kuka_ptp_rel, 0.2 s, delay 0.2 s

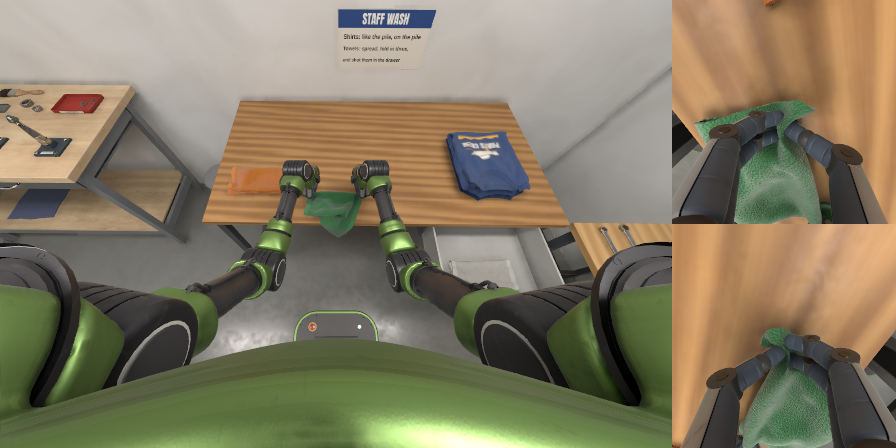R joints -10 22 73 11 -56 162, 657 -102 853, 0 0 -100, -91 -42 0, 0, tips 0 -7 142, 12 9 145, -12 9 145. L joints -10 22 72 12 -55 162, 660 100 850, 0 0 -100, 91 -42 0, 1, tips 0 8 143, 12 -8 145, -12 -11 145. Torso joints 678. Base. Head 0 63. Camera 97 0 1663, 45 0 -89, 0 -100 0

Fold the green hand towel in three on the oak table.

R: PTP_REL {A1 0.13, A2 1.39, A3 -0.42, A4 -0.02, A5 -0.96, A6 0.06}
L: PTP_REL {A1 0.12, A2 1.14, A3 0.22, A4 -0.08, A5 -1.34, A6 0.18}
L: GRIP(0.0)
